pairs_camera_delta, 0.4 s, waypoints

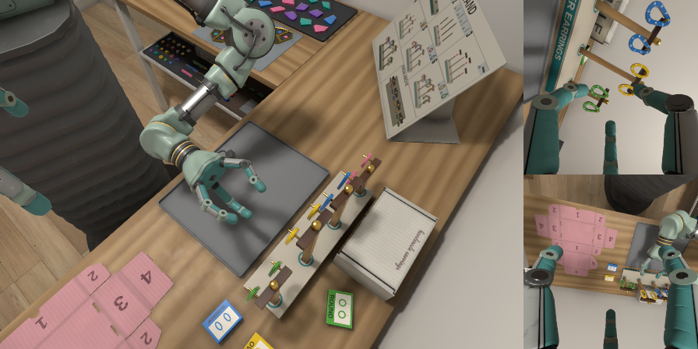R -281 -7 312, 3 52 86, 87 -44 23, 142, tips 0 -82 147, 71 41 147, -71 41 147. L -31 60 600, 76 59 -27, 57 -80 -16, 73, tips 0 45 147, 38 -22 147, -38 -23 147. Base. Camera 690, -3 -52 -86

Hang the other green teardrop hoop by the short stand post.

done
